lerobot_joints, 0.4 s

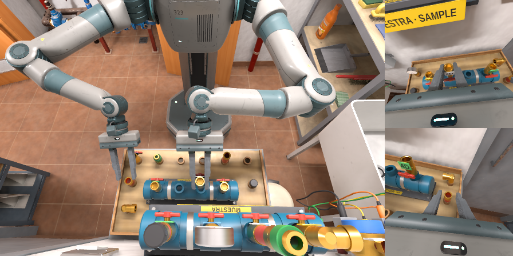R joints 91 51 -103 122 -147 64 82, 703 -233 88, 76 8 -64, 10 -99 0, 46. L joints 86 21 -78 107 -139 95 80, 737 41 189, 74 3 -67, 4 -100 0, 28. Torso joints 690. Base. Camera 835 49 796, -43 -6 -90, -5 100 -4
{"right_j1.pos": 91.0, "right_j2.pos": 51.2, "right_j3.pos": -102.8, "right_j4.pos": 121.9, "right_j5.pos": -146.7, "right_j6.pos": 64.2, "right_j7.pos": 82.1, "right_grip.pos": 36, "left_j1.pos": 86.1, "left_j2.pos": 20.9, "left_j3.pos": -78.5, "left_j4.pos": 106.8, "left_j5.pos": -138.9, "left_j6.pos": 95.5, "left_j7.pos": 80.4, "left_grip.pos": 22, "t1.pos": 689.7, "forward.pos": 0.0, "left.pos": 0.0, "turn_left.pos": 0.0}

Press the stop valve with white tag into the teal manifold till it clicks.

{"right_j1.pos": 91.0, "right_j2.pos": 51.3, "right_j3.pos": -102.8, "right_j4.pos": 121.9, "right_j5.pos": -146.7, "right_j6.pos": 64.2, "right_j7.pos": 82.1, "right_grip.pos": 36, "left_j1.pos": 84.1, "left_j2.pos": 21.2, "left_j3.pos": -79.6, "left_j4.pos": 106.1, "left_j5.pos": -141.4, "left_j6.pos": 93.4, "left_j7.pos": 80.5, "left_grip.pos": 0, "t1.pos": 689.8, "forward.pos": 0.1, "left.pos": 0.2, "turn_left.pos": 0.0}
